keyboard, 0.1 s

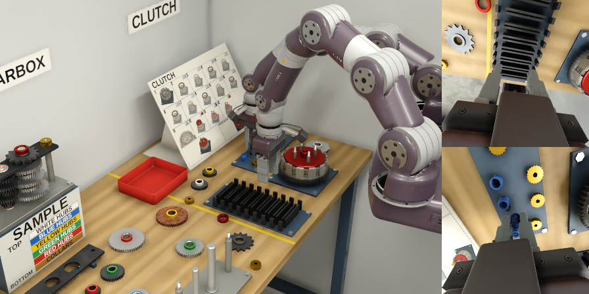R 102 969 1705, 0 100 0, 79 0 -61, 16. L 127 884 1402, 1 100 0, 54 0 84, 45. Base. Camera 1019, 0 50 87, 100 0 0

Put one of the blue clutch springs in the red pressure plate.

R> d11 r14 s11 e2 x5
